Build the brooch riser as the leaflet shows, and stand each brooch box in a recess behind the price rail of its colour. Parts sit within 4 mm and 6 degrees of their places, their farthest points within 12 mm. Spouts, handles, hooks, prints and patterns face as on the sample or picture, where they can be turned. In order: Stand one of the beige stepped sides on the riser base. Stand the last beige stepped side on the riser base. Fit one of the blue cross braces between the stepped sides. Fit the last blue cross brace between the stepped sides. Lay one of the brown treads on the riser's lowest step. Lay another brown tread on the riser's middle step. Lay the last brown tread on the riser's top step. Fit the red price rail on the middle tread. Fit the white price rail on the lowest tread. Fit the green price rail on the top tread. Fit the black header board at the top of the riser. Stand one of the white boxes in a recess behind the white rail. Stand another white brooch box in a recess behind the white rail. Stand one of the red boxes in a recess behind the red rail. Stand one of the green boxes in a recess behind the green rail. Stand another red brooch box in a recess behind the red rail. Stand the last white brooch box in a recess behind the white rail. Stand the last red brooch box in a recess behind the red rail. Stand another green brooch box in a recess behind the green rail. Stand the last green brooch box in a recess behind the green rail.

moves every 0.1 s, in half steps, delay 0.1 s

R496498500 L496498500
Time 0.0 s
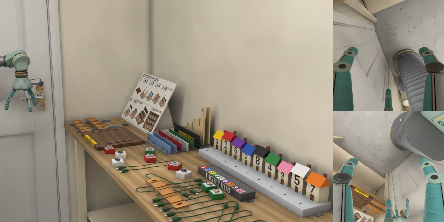C514 R301585694500600500438500578142t500418647i571541647m429541647e324556636 L317627780500600500562500422142t500582647i571459647m429459647e247577776

R496494500 L496494500
R496486500e501490503 L496486500e506492497
R498472499e501476503 L496472498e506480497
R498458499e503462504 L496458498e506464497
R498446499e501450503 L496446498e507452495
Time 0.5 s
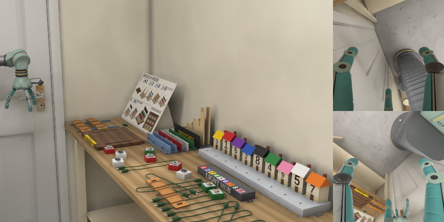C514 R301583694500600500438500578142t500418647i571541647m429541647e324554636 L317625780500600500562500422142t500582647i571459647m429459647e247575776

R496434500e496440503 L496434500e506444492
R496430500e495436502 L496430498e507442490
R496434500e496438503 L496434500e506444492
R496440500e499444502 L496440498e507448495
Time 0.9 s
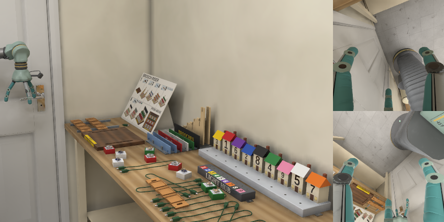C514 R301573694500600500438500578142t500418647i571541647m429541647e324545636 L317615780500600500562500422142t500582647i571459647m429459647e247566776

R497444501e501446503 L496444500e506448497
R497444501e501446503 L496444498e506450497
R497442501e501446503 L496444500e506448497
R496442498e503446504 L496442500e506448497
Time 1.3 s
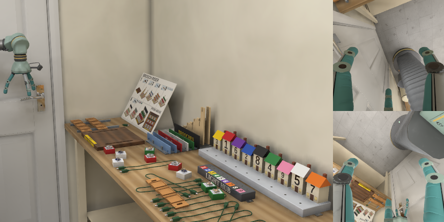C514 R301563694500600500438500578142t500418647i571541647m429541647e323535635 L317606780500600500562500422142t500582647i571459647m429459647e247557776

R496440498e501444503 L496440500e507446495
R496442498e503446504 L496440500e506448497
R496442500e503446504 L496442498e506448497
R496440500e503444504 L496442498e506448497
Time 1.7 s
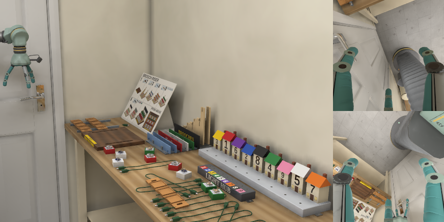C514 R301554694500600500438500578142t500418647i571541647m429541647e324525635 L317596780500600500562500422142t500582647i571459647m429459647e247547776

R497438501e500442504 L496438498e507444495
R497440501e501442503 L496440500e506446497
R496448500e504448505 L494446499e505450498
R496460500e509462505 L494460499e504462500
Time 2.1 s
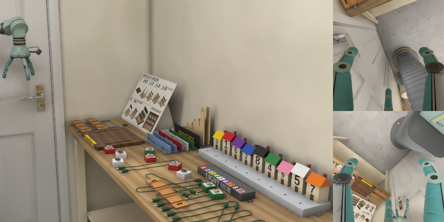C514 R301544694500600500438500578142t500418647i571541647m429541647e324516635 L317586780500600500562500422142t500582647i571459647m429459647e247537776

R496476500 Le504478500
hold
hold
L496496498
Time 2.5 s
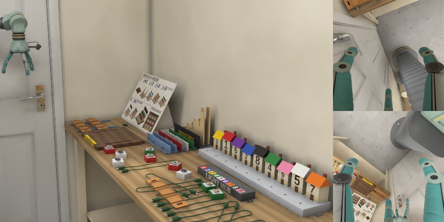C514 R301539694500600500438500578142t500418647i571541647m429541647e325511636 L317582780500600500562500422142t500582647i571459647m429459647e247532777

hold
hold
hold
L496496500
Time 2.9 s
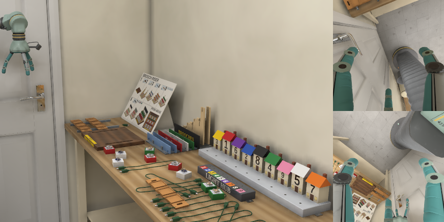C514 R301539694500600500438500578142t500418647i571541647m429541647e325511636 L317582780500600500562500422142t500582647i571459647m429459647e247532776

B500496504
B501491509
B502485515
B503479520
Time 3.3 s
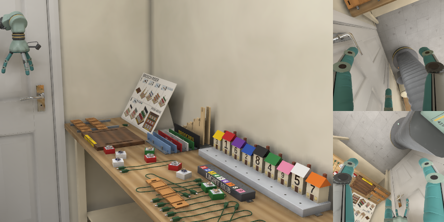C514 R301539695500600500437500578142t500418647i571541647m429541647e326511636 L317581781500600500563500422142t500582647i571459647m429459647e247532776

B504473526
B505468532
B505464537
B506459542
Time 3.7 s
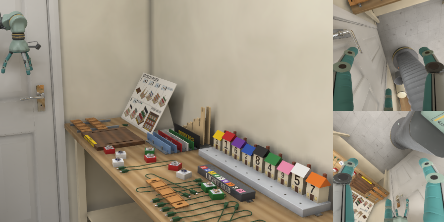C514 R307539694500600500432500573142t500418647i571541647m429541647e336511637 L317581781500600500568500427142t500582647i571459647m429459647e247532771

B507454546
B508449550
R502498496 B509446554
B510443558
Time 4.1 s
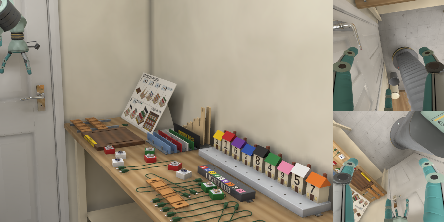C514 R317539694500600500423500564142t500418647i571541647m429541647e353511642 L315581782500600500577500437142t500582647i571459647m429459647e248532763

B510440561
B510437563
B511435565
B512433567
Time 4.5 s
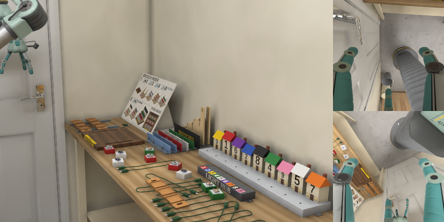C514 R331539696500600500413500549142t500418647i571541647m429541647e375511651 L314581782500600500587500451142t500582647i571459647m429459647e251532752

B512432569
B512431569
B512431569
B512432569
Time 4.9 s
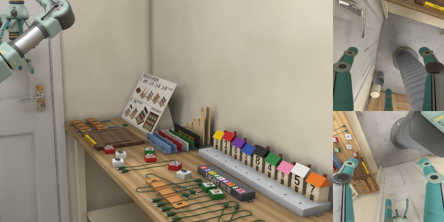C514 R346539702500600500405500531142t500418647i571541647m429541647e398511666 L312581782500600500595500469142t500582647i571459647m429459647e256532741

B512433568
B512434567
B511435565
B511438562
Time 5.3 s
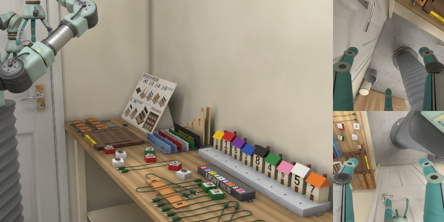C514 R359539710500600500401500512142t500418647i571541647m429541647e417511686 L310581783500600500599500488142t500582647i571459647m429459647e263532731

B510441559
B509444556
B508447553
B508451549
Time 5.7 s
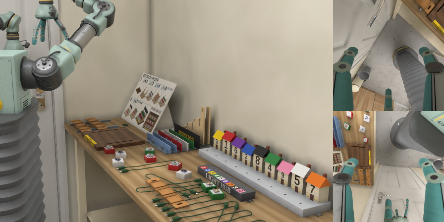C514 R370539720500600500400500495142t500418647i571541647m429541647e431511705 L309581783500600500600500506142t500582647i571459647m429459647e271532723

B507456545
B506461540
B505465535
B504470529
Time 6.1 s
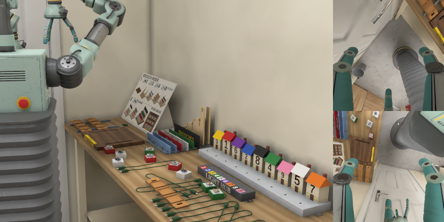C514 R376539728500600500402500481142t500418647i571541647m429541647e438510722 L308581782500600500598500519142t500582647i571459647m429459647e278532718

B503476524
B503482518
B502487513
B501493507
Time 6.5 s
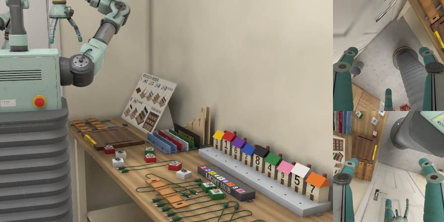C514 R380539733500600500403500474142t500418647i571541647m429541647e442510732 L307581782500600500597500526142t500582647i571459647m429459647e282531716

hold
hold
hold
hold
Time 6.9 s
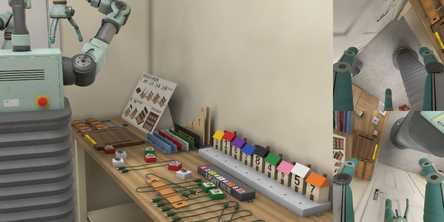C514 R379539734500600500404500473142t500418647i571541647m429541647e442510733 L306581782500600500596500527142t500582647i571459647m429459647e282531716

hold
hold
hold
hold
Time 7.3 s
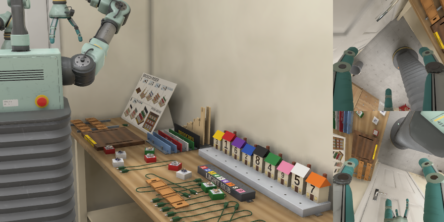C514 R379539734500600500404500473142t500418647i571541647m429541647e442511733 L307581782500600500596500527142t500582647i571459647m429459647e283532716

hold
R504502497t500504500i497498500m503498500
R516508499501502498500t500512500i490494500m510494500e516502495
R534520504501506498500i490494500m510494500e535506489
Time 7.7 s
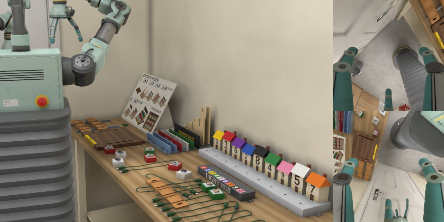C514 R380539734500600500404500473142t500419647i570540647m430540647e443511733 L306581782500600500596500527142t500582647i571459647m429459647e283532716

R552530509502510496500t500510499i491495499m509495499
R568540513502512496500t500506500i491495500m509495500
R580546515500512496500t500505500i490495500m510495500
R587550516500514496500t500505500i490494500m510494500
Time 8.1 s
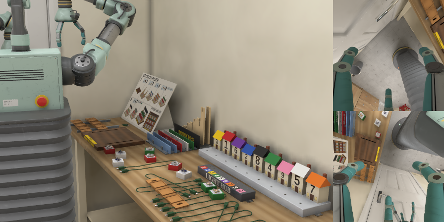C514 R387544736501600501403501477117t500433647i557533647m443533647e450513731 L306581782500600500596500527142t500582647i571459647m429459647e283531716

R588552517501514494500t500506500i490494500m510494500
R587552516501514494500t500508500i490494500m510494500
R587552516501514494500t500508500i490494500m510494500
R587552516501514494500t500509500i490494500m510494500
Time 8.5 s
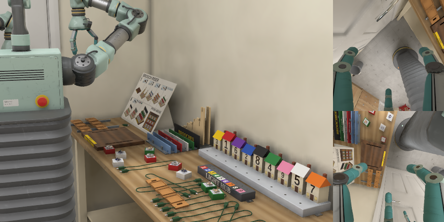C514 R402553739504600501401504485094t500440647i545526647m455526647e463520728 L307581782500600500596500527142t500582647i571459647m429459647e283532716

R586552518501516494500t500508500i490494500m510494500
R586552518501514494500t500509500i489494500m511494500
R586552518501514494500t500510500i489494500m511494500
R587552516501514494500t500512500i489494500m511494500
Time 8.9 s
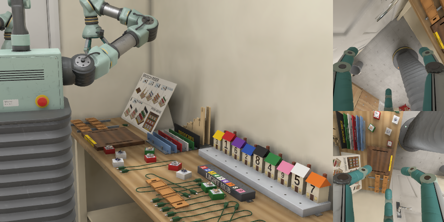C514 R416562743507600500400507494069t500451647i534519647m466519647e475527722 L307581782500600500596500527142t500582647i571459647m429459647e283532716

R587552516501514494500t500512500i489494500m511494500
R587550516502514492500t500512500i489494500m511494500
R586552518502514492500t500513500i495497500m505497500
R586550518501514494500t500513500i496497500m504497500
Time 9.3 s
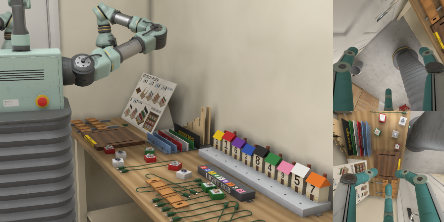C514 R431571746510599500401510502039t500465647i521512647m479512647e484535715 L307581782500600500596500527142t500582647i571459647m429459647e283532716

R586552518501516494500i498499499m502499499
R587552518501516494500t500506497i489493495m511493495
R587552518499514493500t500503500i499499500m501499500
R587550518499514493500t500506498i493496497m507496497
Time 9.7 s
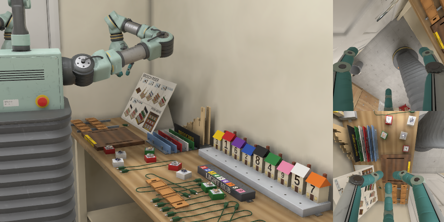C514 R446580749514599499401514510022t500478646i515509646m485509646e491543709 L307581782500600500596500527142t500582647i571459647m429459647e283532716

R587550516499514493500t500512495i488493493m512493493
R587550516501514494500t500500501i501501500m499501500
R587552516501514494500i507504503m493505503
R588552517501514494500
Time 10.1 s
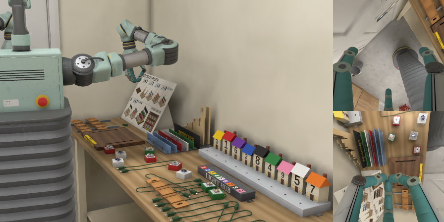C514 R461589753517599497403517518003t500487643i507503642m493503642e496550703 L307581782500600500596500527142t500582647i571459647m429459647e283532716

R588552517499514493500t500498501
R588552517499514493500
R587550518499514493500i501501501m499500501
R587550518499516493500
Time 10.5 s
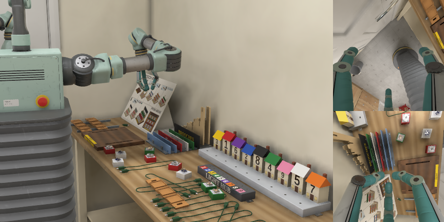C514 R476598756520598495406520526021t500481647i516509646m484510646e498556699 L307581782500600500596500527142t500582647i571459647m429459647e283532716

R587550518499516493500
R587550516500516496500
R587550516500514496500
R587550516500514496500
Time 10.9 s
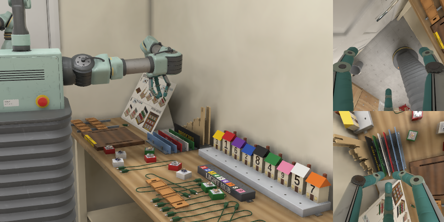C514 R491608760522597492409523534022t500481647i516509647m484510647e499560698 L307581782500600500596500527142t500582647i571459647m429459647e283532716

R587550518499514493500
R587550518499514493500
R587550518499514493500
R587550518499514493500
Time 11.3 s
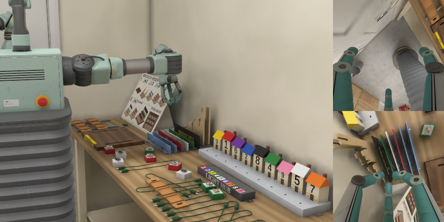C514 R505617763524597489413526541022t500481647i516509647m484509647e499560699 L307581782500600500596500527142t500582647i571459647m429459647e283532716

R586548518499514493500
R578546516498512495500
R568542513500510496500
R550536508500508496500
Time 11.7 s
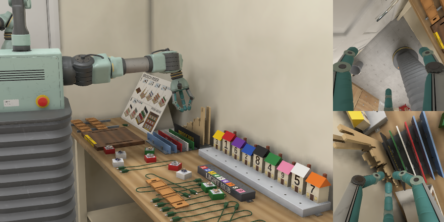C514 R520626767526596486417530548022t500481647i516509647m484509647e496560705 L307581782500600500596500527142t500582647i571459647m429459647e283532716

R532530503
R515522501
R506516497500502500500
R499508497
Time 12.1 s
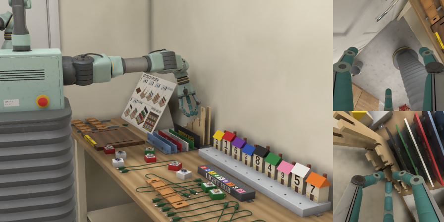C514 R527632768527595485420531550022t500481647i516509647m484509647e493561710 L307581782500600500596500527142t500582647i571459647m429459647e282532716

R497504496
hold
R497498496
hold
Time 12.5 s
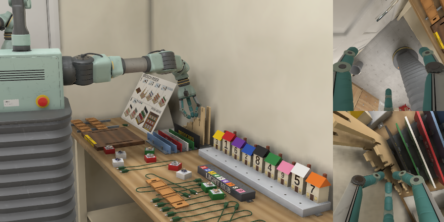C514 R527634769527595484420531551022t500481647i516509647m484509647e493561711 L307581782500600500596500527142t500582647i571459647m429459647e282532716

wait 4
R497492494
R496492491
hold
R497494494
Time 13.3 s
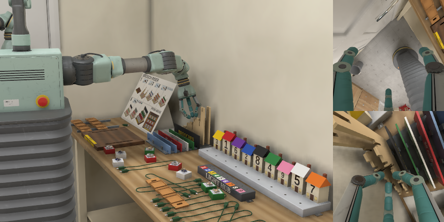C514 R527634768527595484420531551022t500481647i516509647m484509647e493561710 L307581782500600500596500527142t500582647i571459647m429459647e283532716

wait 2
R497498496
R496502498
R495510497501500498500
R494516499
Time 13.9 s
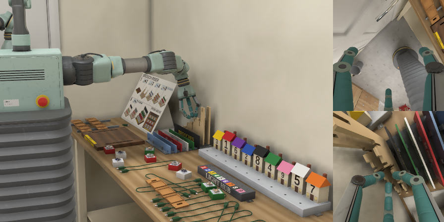C514 R527634768527595484420531551022t500481647i516509647m484509647e493561710 L307581782500600500596500527142t500582647i571459647m429459647e283532716

R493522496503500499500
R495526497
R495528497
R497528496
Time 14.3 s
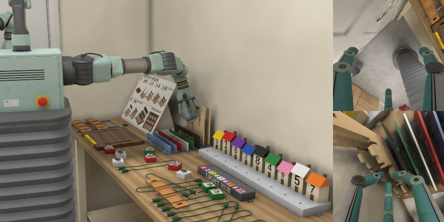C514 R526638768527595485420531551022t500481647i516509647m484509647e493562710 L307581782500600500596500527142t500582647i571459647m429459647e283532716

R497526496
R497522496
R497516496
R497510496
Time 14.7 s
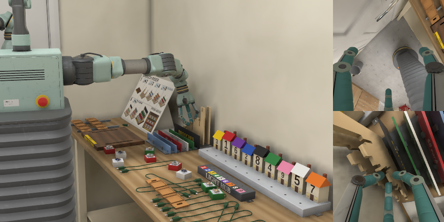C514 R526643768527595485420531551022t500481647i516509647m484509647e492564711 L307581782500600500596500527142t500582647i571459647m429459647e283532716

hold
hold
hold
hold
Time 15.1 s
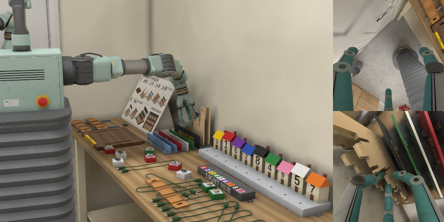C514 R526645768527595486420531551022t500481647i516509647m484509647e492565712 L307581782500600500596500527142t500582647i571459647m429459647e283532716

Rt500505500i495497500m505497500
hold
Rt500505500i495497500m505497500
Rt500505500m505497500
Rt500505500i499500500m505497500
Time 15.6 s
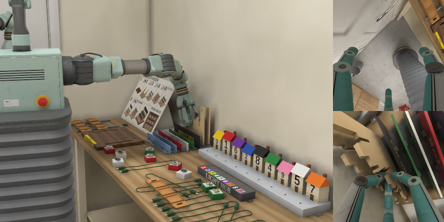C514 R526645768527595486420531551013t500486647i513507647m488507647e492565712 L307581782500600500596500527142t500582647i571459647m429459647e283532716

Rt500506500i499500499m506497499
Rt500501499m507497499
Rt500506497i490494495m508496496
Rt500516491i476486485m520490486
